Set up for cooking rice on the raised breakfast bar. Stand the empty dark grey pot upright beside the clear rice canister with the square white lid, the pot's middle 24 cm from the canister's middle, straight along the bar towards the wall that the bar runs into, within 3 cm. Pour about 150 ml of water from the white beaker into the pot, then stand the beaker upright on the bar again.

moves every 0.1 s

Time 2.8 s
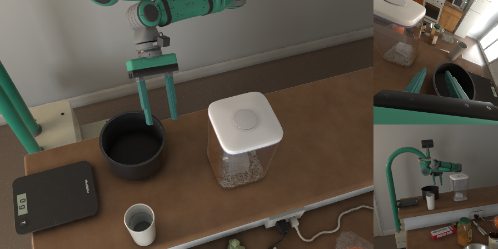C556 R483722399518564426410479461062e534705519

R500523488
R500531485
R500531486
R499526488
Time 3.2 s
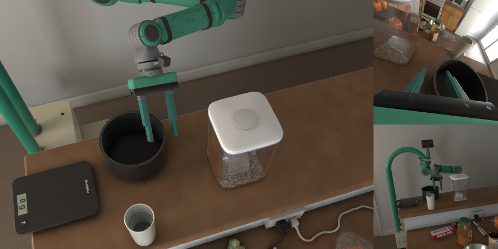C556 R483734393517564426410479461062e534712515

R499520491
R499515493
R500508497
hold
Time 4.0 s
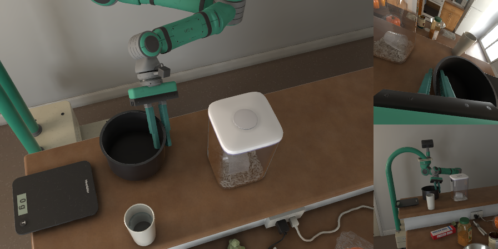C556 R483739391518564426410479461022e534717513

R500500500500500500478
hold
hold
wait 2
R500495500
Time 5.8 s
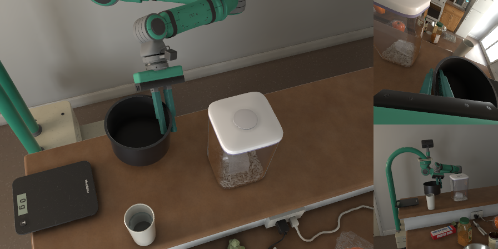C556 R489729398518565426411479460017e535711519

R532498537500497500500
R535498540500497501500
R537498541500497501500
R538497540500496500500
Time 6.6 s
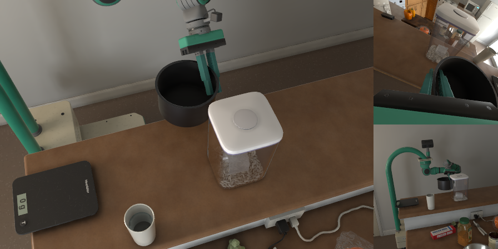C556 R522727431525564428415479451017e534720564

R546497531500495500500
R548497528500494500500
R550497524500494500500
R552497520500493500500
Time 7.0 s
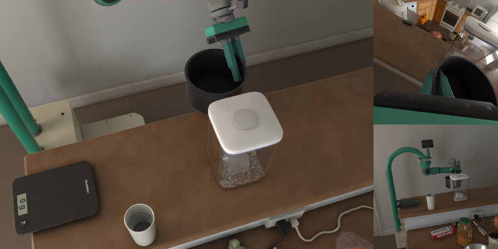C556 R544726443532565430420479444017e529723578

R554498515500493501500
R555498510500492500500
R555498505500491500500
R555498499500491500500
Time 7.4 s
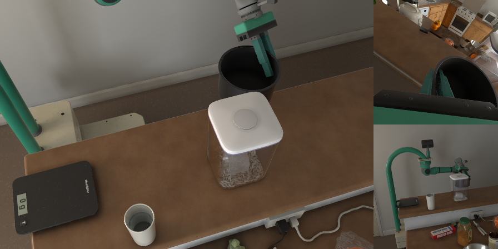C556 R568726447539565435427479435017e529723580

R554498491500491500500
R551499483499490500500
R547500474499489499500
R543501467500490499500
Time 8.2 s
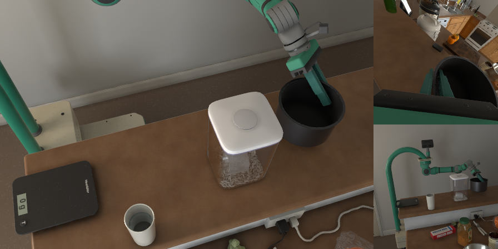C556 R603729424555566448447479418017e536715547

R516520471499494499500
R508521481
R502518490500499500500
R500513495500499500500
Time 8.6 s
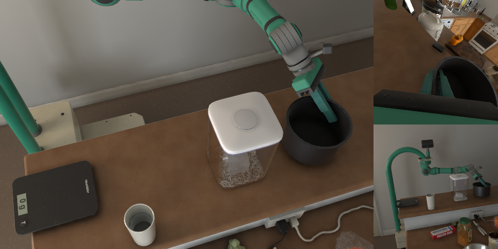C556 R609738415559565452452480415017e537719538

R499507498
R498502498
hold
hold
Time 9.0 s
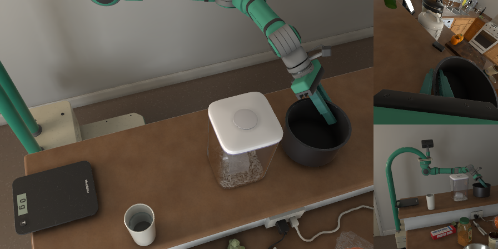C556 R608739415559565452452480415017e537719537

R500501499499500500540
R500501499499500500540
R500501500499500500540
R498499499
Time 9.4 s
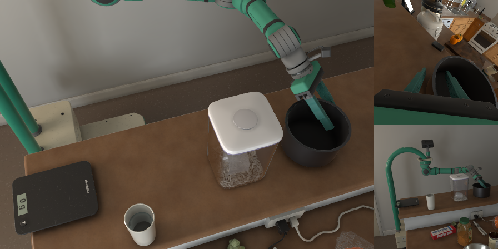C556 R608740414558565451452479415062e537720537

R501499501
hold
R502500502
R501500502
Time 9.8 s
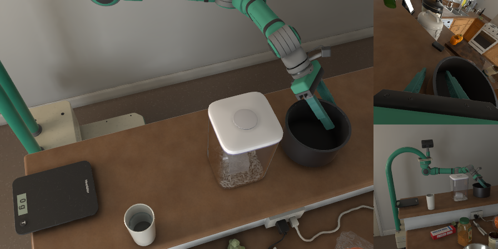C556 R608740414559565451452479415062e536720537

hold
hold
hold
R499500498
R499499499
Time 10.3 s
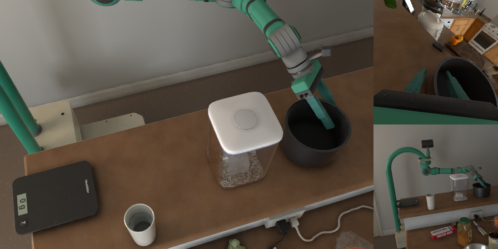C556 R609740414559565451452479415062e537720537

R499493502
R498484505
R496472507
R493462508500501500500
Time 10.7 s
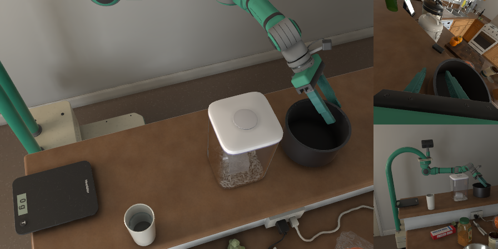C556 R608733416559565451452479415062e537716539

R486455504501502499500
R478452497501504499500
R471454490501505499500
R468458486501506499503
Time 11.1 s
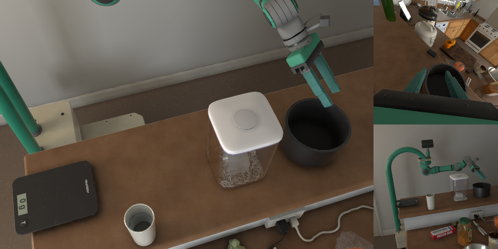C556 R601715416557564449448480417062e536705539

R464462482501507499500e497479487
R463465481501507499504e497480485
R461467479502507498500e496479484
R460468479501507498503
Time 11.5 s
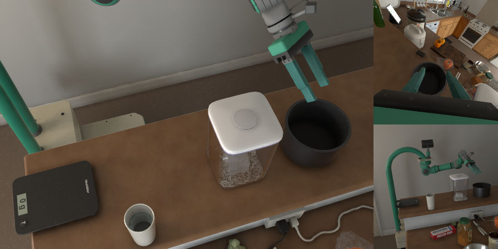C556 R583697408553564445439484423069e535695533

R458471477501508499500
R455473475501508499503
R456477475501507498500
R455480475501508498504
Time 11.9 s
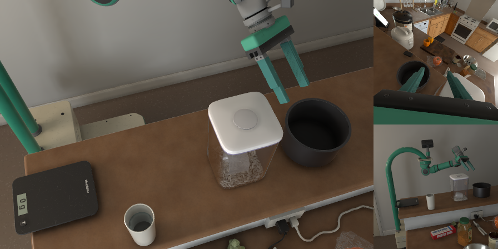C556 R563686396548564440430487430075e532686524

R456483476501508499500
R454486475501508499503e493490477
R452490474501508498500e492492475
R451493472500508498503
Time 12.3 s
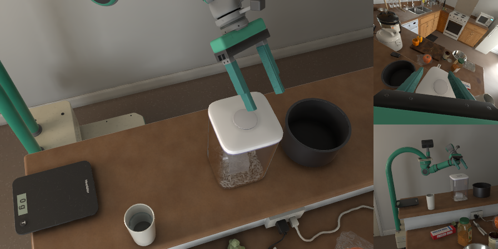C556 R543680385542564436422490439082e529681515

R451496472500508499500
R450501472501508499504
R451506472501509498500
R452510473500509498503e492504474
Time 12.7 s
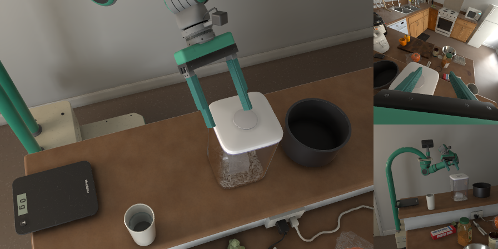C556 R522680373536563431415492449089e525678504

R454515474500508498500
R455520474501508498504
R457524474501508499500
R457527475500508499503
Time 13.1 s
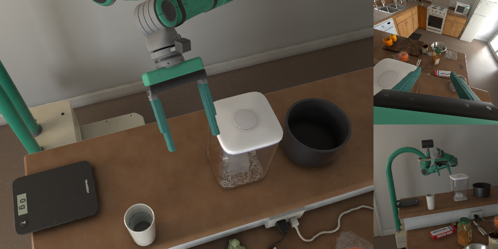C556 R504687363530563429409495458096e521681492

R459529476500508498500
R461531477500508498503
R461533476500508499500
R462534477500507499504e490520476
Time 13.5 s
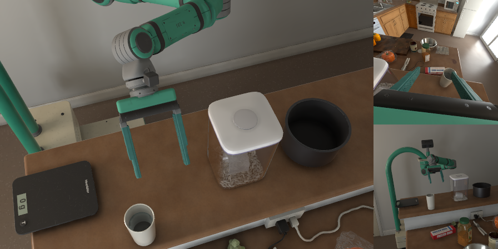C556 R485702351522563425405498470102e517687482

R466533480500506499500e491520478
R472529483500506499500
R480522488500504499500
R487514492500503499500
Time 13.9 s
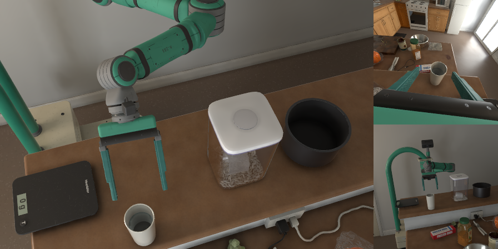C556 R472714343518563424403500477106e513694474

R494506496
R499502499
hold
hold
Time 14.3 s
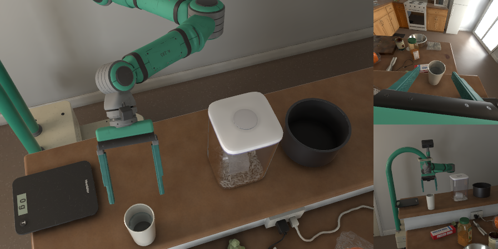C556 R471716342517562424402500479106e513695473

hold
R501499500
R503499501
R504499501
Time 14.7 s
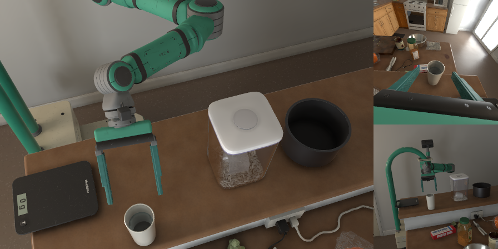C556 R470716342516562424402500479106e513695473

R503499501
hold
hold
R500506497
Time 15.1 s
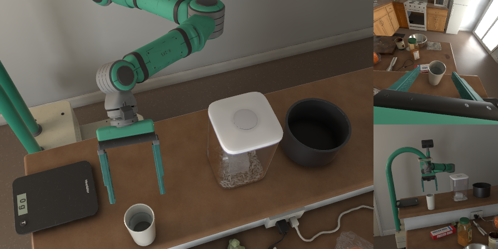C556 R471716342517562424402500479106e513695474

R499514494
R501524490
R503532486
R504538481
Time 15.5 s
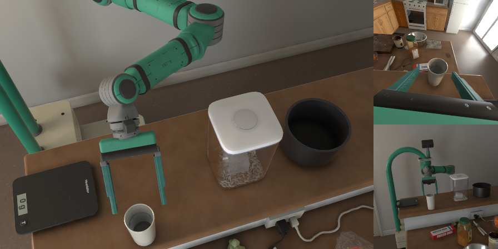C556 R472726338517563424402500479106e512701472

R504538478
R504533479
R504526482
R502517486
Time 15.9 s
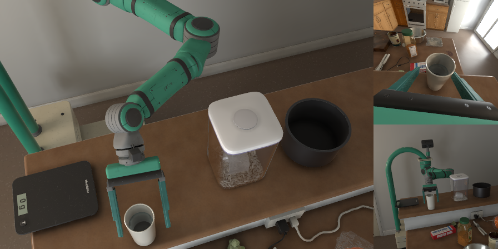C556 R474740329516563424402500479106e509709467

R502512489
R502506494
hold
hold
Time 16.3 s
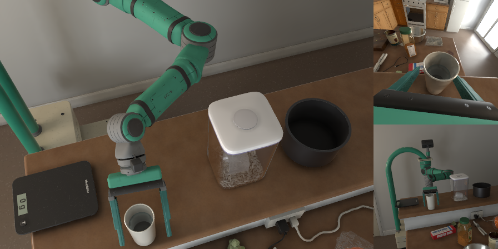C556 R475744326516563424402500479106e508711465

R501499501500500500460
R501499501500500500460
R500499500500500500460
R500500500500499500460
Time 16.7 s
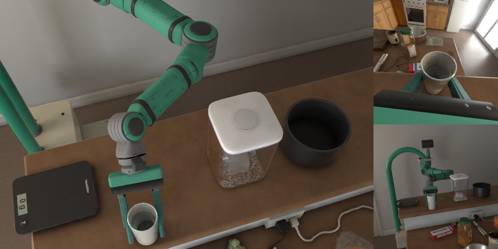C556 R475743326517563424402500479066e508711465

R497500499500500500490
R499500500500500500490
R501500501500500501490
R502500501
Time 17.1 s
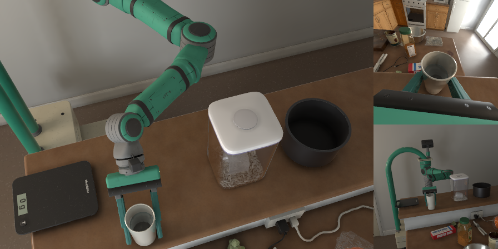C556 R474743326517563424402500479066e508711465

R503500501500500500500
hold
hold
hold
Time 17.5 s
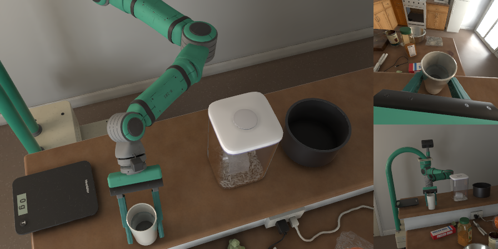C556 R475743326517563424402500479066e508711465

R499500499
hold
hold
R499495500
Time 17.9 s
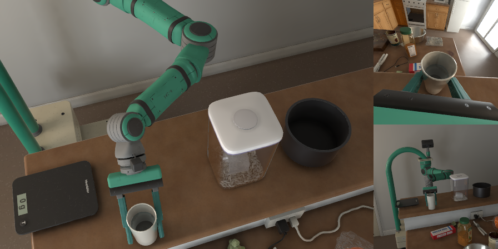C556 R475743326517563424402500479066e508711465

R499490500
R499481500
R498478500
R499479500
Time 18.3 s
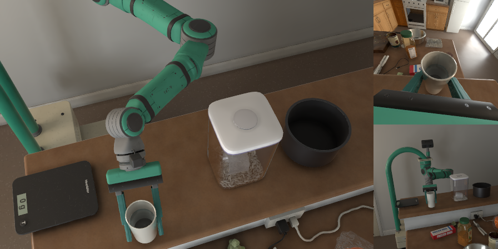C556 R475737326516563424402500479066e508708465

R500485500
R500491501
hold
hold
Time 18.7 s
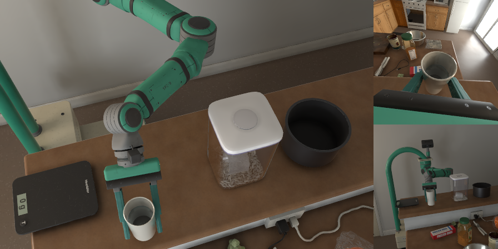C556 R475733326516563424402500479066e507706465

hold
hold
R501498501
R504496501
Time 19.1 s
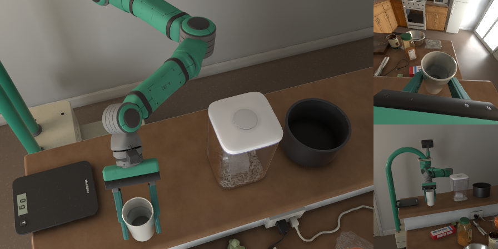C556 R474734326516563424402500479066e507706465

R509491501500499500500
R516485501500497500500
R521478500500496500500
R526471500500496500500
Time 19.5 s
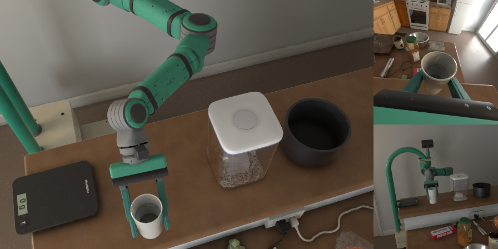C556 R481728326519563424403500475066e508703466

R533465501500495500500
R538463502500494500500
R540463502499493500500
R542464503499494499500
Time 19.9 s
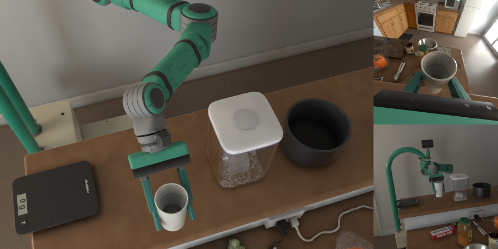C556 R496713327525563426406500467066e508694468

R544466505500494499500
R546468507500494499500
R546470508500494499500
R547473509500495499500
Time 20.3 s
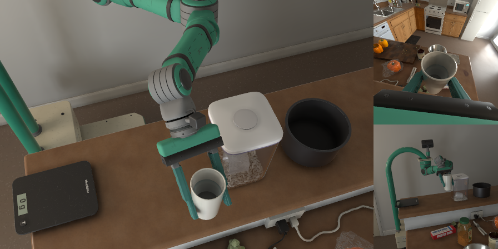C556 R516699329532563429409501459066e508687470

R547476511500496499500
R549480514500496498500
R550483516500496498500
R550487518501497498500
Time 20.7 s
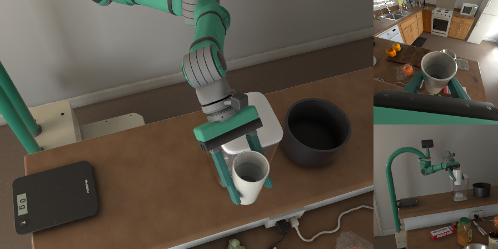C556 R535691334537562431411503454066e509683474

R549490520502499497500
R548493523502499496500
R548496525502499496500
R547499527502500495500
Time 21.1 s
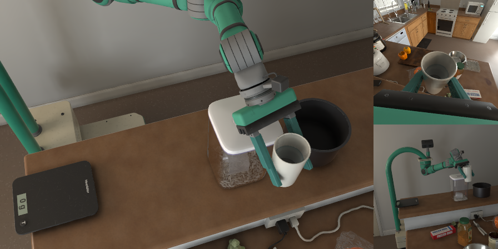C556 R559688345542562434412509453066e513682479

R545502530503501495500
R543505534504501494500
R541507535505502494500
R537510536505502494500e517510526
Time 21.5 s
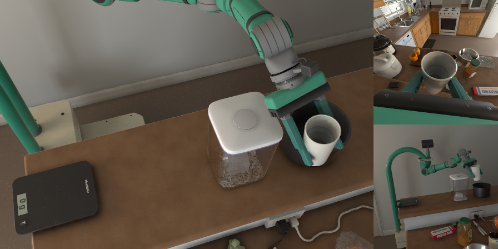C556 R578690358546562436412519456066e520683489

R538512540505502493500
R536513541505503493500
R534514542506503493500
R532517543506503493500
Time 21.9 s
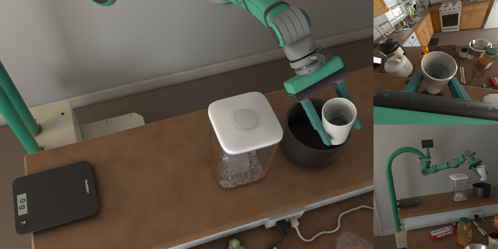C556 R594697376550562440413532461066e527688504

R530518543506504493500
R527518543506504494500
R524518541507504494500
R523517539507503494500
